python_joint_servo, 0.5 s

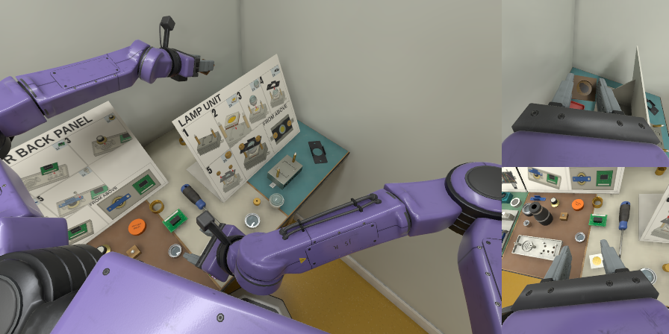R joints 89 6 72 130 20 56 50, 218 180 144, 10 72 -69, 99 -14 -1, 55. L joints 112 69 61 93 72 23 16, 693 364 277, 86 -22 -46, -25 -97 0, 43. Torso joints 821. Base. Head 18 56. Camera 118 23 675, 53 17 -83, 31 -95 0
right.servo_j([1.552, 0.112, 1.251, 2.268, 0.353, 0.973, 0.869])
right.gripper.move(0.055)
left.servo_j([1.950, 1.198, 1.066, 1.624, 1.257, 0.396, 0.286])
left.gripper.move(0.043)
torso.move(0.821)
base.move(0.000, 0.000, 0.000)
head.move(0.316, 0.976)

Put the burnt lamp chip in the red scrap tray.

left.servo_j([1.703, 1.027, 1.024, 1.360, 1.593, 0.351, -0.009])
left.gripper.move(0.033)
